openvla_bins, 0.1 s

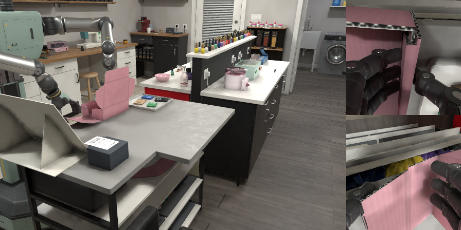R -532 3 1496, 27 68 68, 40 -72 56, 67, tips 0 -43 145, 23 41 146, 0 41 147, -23 41 147. L -337 -83 1726, 15 95 26, 49 -30 81, 4, tips 0 13 144, 23 -9 146, 0 -9 146, -23 -9 146. Base. Camera 588, 1 -93 -36

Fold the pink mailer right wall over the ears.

130 119 128 127 128 129 131 128 128 128 128 128 128 128 128 128 128 128 128 128 128 128 128 128 128 0 128 128 128 128 128 128 128 128 128 128 128 128 128 128 128
